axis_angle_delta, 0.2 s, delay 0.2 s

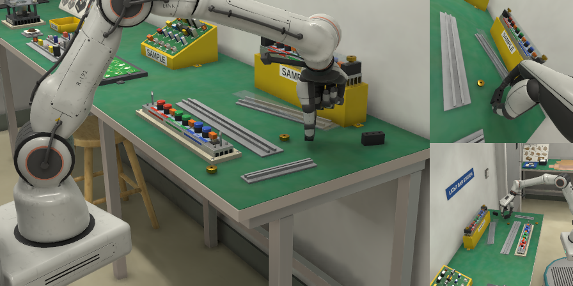R 657 -225 57, 2 1 -100, 85 53 2, 27, tips 21 34 177, 21 101 178, 9 63 89, -14 60 80, -31 59 73. Base. Camera -604 -1176 688, 64 66 -39, 71 -71 -3

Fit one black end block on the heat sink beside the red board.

position: -2.1 9.4 1.7; rotation: -0.01 -0.05 -1.00 9.0; gripper: 1.2; thumb: 0.2 1.9 -0.5; index: 0.2 -1.9 -0.4; middle: 0.0 0.1 0.0; ring: 0.0 0.2 -0.1; little: 0.1 0.0 0.0
base: 0.0 0.0 0.0
